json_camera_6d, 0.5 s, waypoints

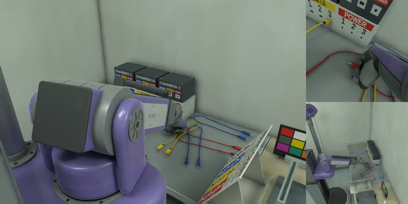R 81 148 1168, -24 79 56, 58 -35 74, 0, tips 18 36 103, 19 58 103, 6 35 83, -9 31 75, -17 31 66. Base. Camera 1423, -2 -89 -46
{"arm": {"position": [0.081, 0.148, 1.168], "rotation": [-0.782, -0.500, 0.371, 0.576, -0.354, 0.737], "gripper": 0.000, "thumb": [0.018, 0.036, 0.103], "index": [0.019, 0.058, 0.103], "middle": [0.006, 0.035, 0.083], "ring": [-0.009, 0.031, 0.075], "little": [-0.017, 0.031, 0.066]}, "base": [0.000, 0.000, 0.000]}

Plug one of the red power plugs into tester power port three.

{"arm": {"position": [0.081, 0.139, 1.163], "rotation": [-0.777, -0.504, 0.377, 0.584, -0.352, 0.731], "gripper": 0.000, "thumb": [0.018, 0.040, 0.100], "index": [0.020, 0.052, 0.100], "middle": [0.007, 0.032, 0.075], "ring": [-0.008, 0.029, 0.067], "little": [-0.016, 0.030, 0.060]}, "base": [0.000, 0.000, 0.000]}
